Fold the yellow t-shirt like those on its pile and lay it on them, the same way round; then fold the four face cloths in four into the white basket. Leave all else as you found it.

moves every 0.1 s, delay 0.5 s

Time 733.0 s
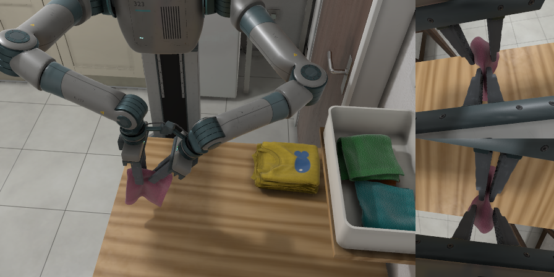C547 R452749445497600501492501400038e379660480 L460751445437577505508500600009e573696490

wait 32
R499499501499500500519
hold
hold
hold
R499493501
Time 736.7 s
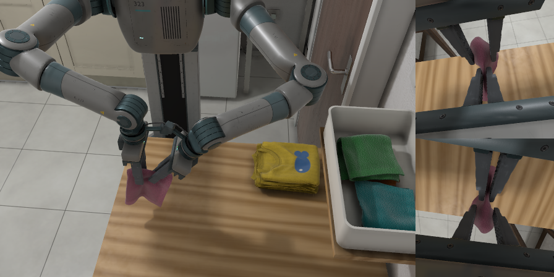C547 R452749445497600501492501400038e379660480 L460751445437577505508500600009e573696490

R497482502
R494471502500500500504e497483504
R491463502
R481466501 L502498501500500498500
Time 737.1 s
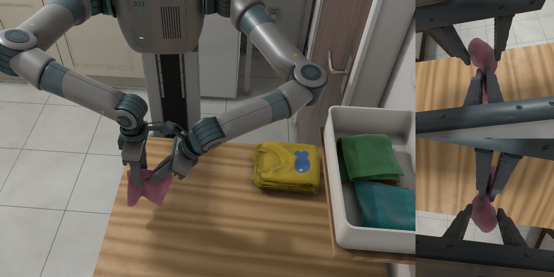C547 R452749445497600500492500400057e379660480 L460751445437577505508500600009e573696490

R469475500499500499500 L505497500500500495500
R453486498498499498494 L510496497499500492500
R440493496497500497500e446500519 L515494496499500490500
R434498494497500498500e444502522 L520491495499500488500
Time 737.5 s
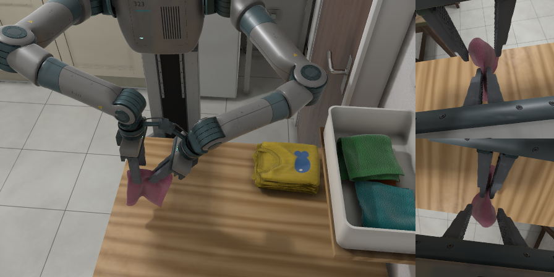C547 R451744446497600500491500400057e378658480 L460751445437577505508500600009e573696490

R435503494497500499500e450506521 L523487495499500488500
R440510493497500500500e457510519 L527484495499500487500
R443518492497500501500e463513517 L530481494498500487500
R454518492497500501500 L527481495498500489500
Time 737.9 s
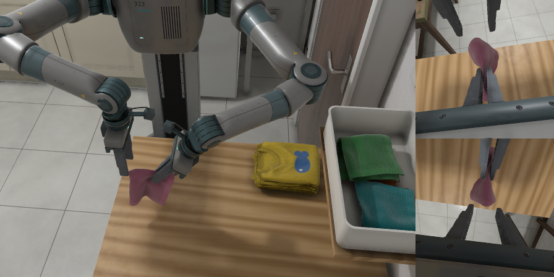C547 R441736445498600499492499400051e370653484 L463750444441581505508500600009e572694489

R471513495 L518487497
hold
hold
R500499501500500500500
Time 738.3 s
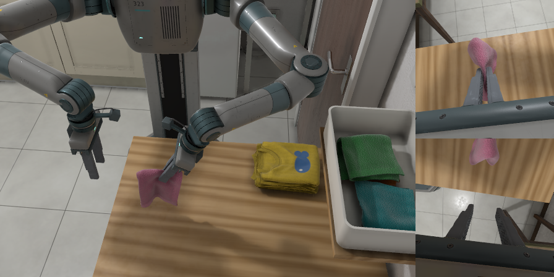C547 R420738442500600495492495400051e352654491 L470746442452588504508500600009e572687488

hold
hold
hold
hold
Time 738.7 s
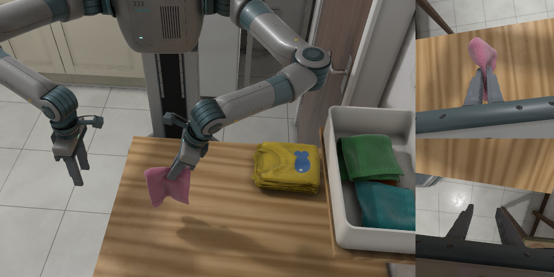C547 R411742440500600493492493401051e344656494 L476743441459591503508500600009e573681488

hold
hold
hold
hold
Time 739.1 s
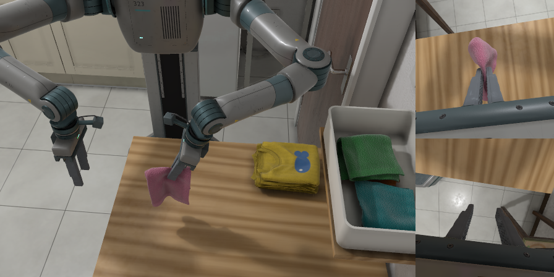C547 R411742440500600493492493401051e344657495 L476743441459591503508500600009e573681488

hold
hold
hold
hold
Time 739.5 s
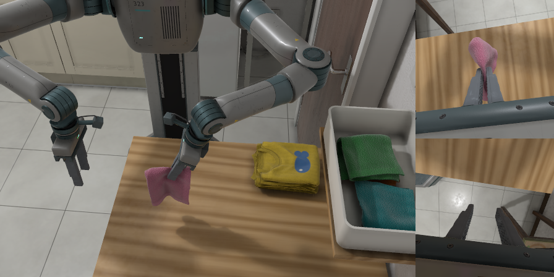C547 R411742440500600493492493401051e344657495 L476743441459591503508500600009e573681488

hold
hold
L508488496500493500500
L515477492500486499500
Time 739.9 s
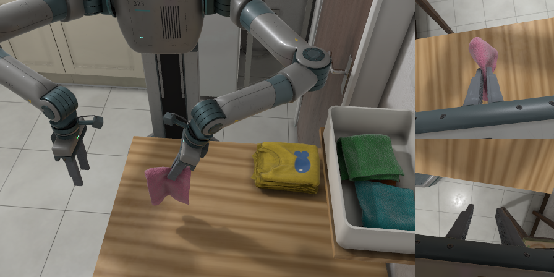C547 R411742440500600493492493401051e344657495 L476743441459591503508500600009e573681488

L522467488500481498500e512478507
L525465487501479498500e511475507
L527464486501478498500
R499499501 L528464485501478498500
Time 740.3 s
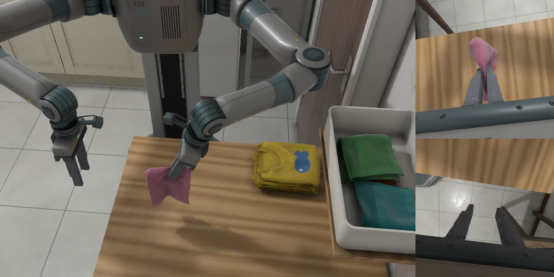C547 R411742440500600493492493401051e344657495 L476743441459591503508500600009e573681488

L530463484501478497500
L530462484501478497500
L532462484501478497500
L533462484500478498500
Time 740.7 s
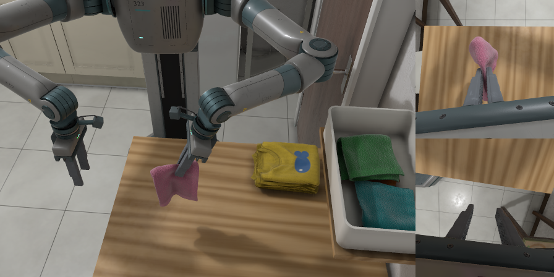C547 R411742440500600493492493401051e344656495 L482733437461592496489500599009e577675490

L534462484500478498500e507477509
L535462483500478498500e505476508
L535461483501478498500e502475507
L536461483501479497500
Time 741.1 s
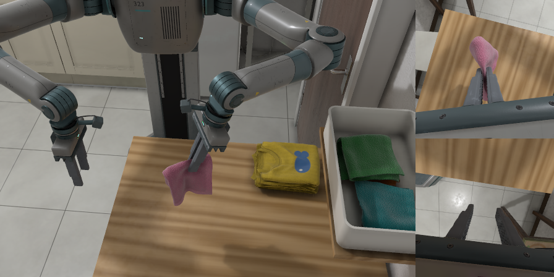C547 R411742440500600493492493401051e344657495 L492722432466593488465499594009e581668494

L537460483500481497500
L539459482499483497500
L541457481498484497500
L544456480498485497500
